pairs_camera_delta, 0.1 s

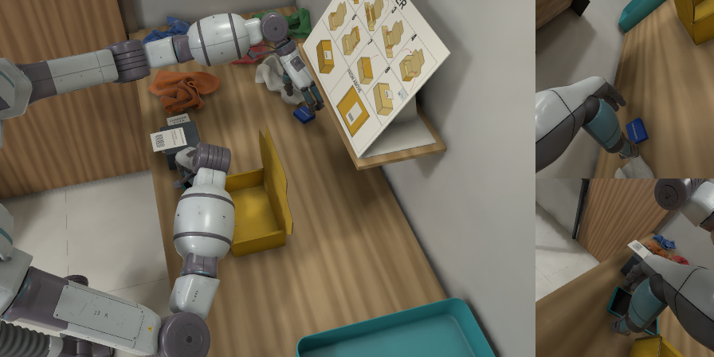R -222 12 1554, -2 59 81, -50 -71 50, 80, tips 21 7 153, 30 108 154, 6 107 154. L 109 -251 1687, 13 54 83, -66 -57 48, 91, tips 21 -2 154, 30 -114 154, 6 -111 154. Base. Camera 1239, 0 -63 -78

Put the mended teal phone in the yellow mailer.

R: position x=+0 y=+2 z=+6 rotation rx=-2.4 ry=+0.5 rz=-0.7 grip=+1 thumb thumb_x=+0 thumb_y=+0 thumb_z=+0 index index_x=+0 index_y=+0 index_z=+0 middle middle_x=+0 middle_y=+1 middle_z=+1 | L: position x=+18 y=-6 z=+9 rotation rx=+1.2 ry=+2.4 rz=+1.5 grip=-7 thumb thumb_x=+0 thumb_y=-3 thumb_z=-1 index index_x=+0 index_y=+6 index_z=+0 middle middle_x=+0 middle_y=+2 middle_z=+0 | base forward=+0 left=+0 turn_left=+0.0
